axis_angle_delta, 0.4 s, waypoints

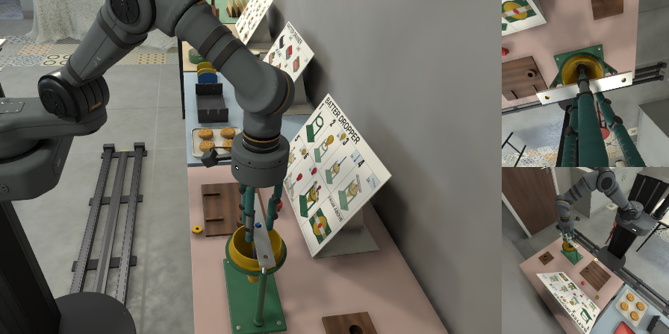R 558 -224 984, 0 0 -100, 48 -88 0, 43. Base. Camera 426 -753 1541, 17 78 -60, 98 -18 5

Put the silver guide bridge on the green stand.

position: 0.0 0.0 -1.0; rotation: -0.59 -0.81 0.02 0.1; gripper: 3.4
base: 0.0 0.0 0.0
